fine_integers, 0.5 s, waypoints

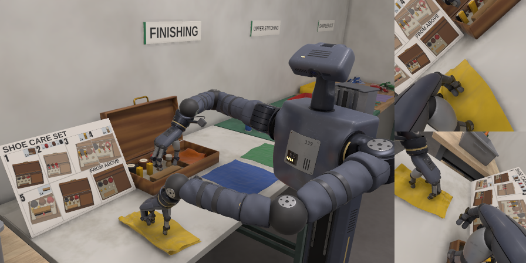R 425 -343 142, 1 0 -100, 100 10 1, 51, tips 15 14 124, 23 80 125, 6 80 125, -10 40 66, -22 39 60. L 546 -181 16, 0 -3 -100, -22 98 -3, 58, tips 14 -10 124, 24 -83 125, 6 -82 125, -10 -40 66, -21 -39 60. Base. Camera 980 699 680, -52 -79 -33, -84 54 3
42504,-34312,14156,21059,23252,104,5058,1510,1432,12445,2335,7978,12545,595,8002,12526,-994,3985,6646,-2157,3929,5990,54602,-18143,1594,3474,-31200,470,5758,1446,-1005,12411,2362,-8276,12523,622,-8250,12541,-952,-4008,6632,-2130,-3895,5973,0,0,0

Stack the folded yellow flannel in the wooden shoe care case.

42538,-34331,14131,21063,23256,101,5066,1515,1423,12445,2331,7984,12542,591,8008,12522,-998,3986,6650,-2141,3930,6001,54585,-18126,1262,3473,-31196,486,4791,1544,-1542,12452,2362,-7776,12523,622,-7751,12541,-957,-4008,6642,-2115,-3896,5980,5,0,1
